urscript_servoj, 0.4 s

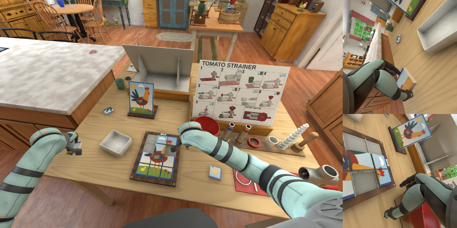R joints 25 31 -38 112 42 -108 75, 448 -172 69, -4 -20 -98, 100 6 -5, 47, tips 13 -1 104, 13 80 105, 5 36 63. L joints 23 38 -18 100 43 -91 43, 514 327 87, 0 30 -95, -99 10 3, 31, tips 14 -9 105, 13 -69 105, 5 -38 52. Torso joints 313. Base. Camera 104 -18 643, 67 -17 -72, -23 -97 1
servoj([0.4437, 0.5408, -0.6548, 1.9481, 0.7365, -1.8786, 1.3121]) # right
rq_move(107) # right
set_thumb([0.013, -0.001, 0.104]) # right
set_index([0.013, 0.080, 0.105]) # right
set_middle([0.005, 0.036, 0.063]) # right
servoj([0.3967, 0.6631, -0.3095, 1.7471, 0.7570, -1.5840, 0.7437]) # left
rq_move(156) # left
set_thumb([0.014, -0.009, 0.105]) # left
set_index([0.013, -0.069, 0.105]) # left
set_middle([0.005, -0.038, 0.052]) # left
set_torso([0.313])
set_base([0.000, 0.000, 0.0000])

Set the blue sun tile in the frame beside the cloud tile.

servoj([0.3650, 0.9025, -0.6545, 2.0403, 1.0403, -1.2422, 0.5675]) # right
set_index([0.013, 0.079, 0.105]) # right
set_middle([0.005, 0.036, 0.062]) # right
servoj([0.4293, 0.6494, -0.4107, 1.8515, 0.9693, -1.4968, 0.4667]) # left
rq_move(203) # left
set_thumb([0.015, -0.021, 0.103]) # left
set_index([0.014, -0.058, 0.104]) # left
set_base([0.000, 0.000, 0.0006])
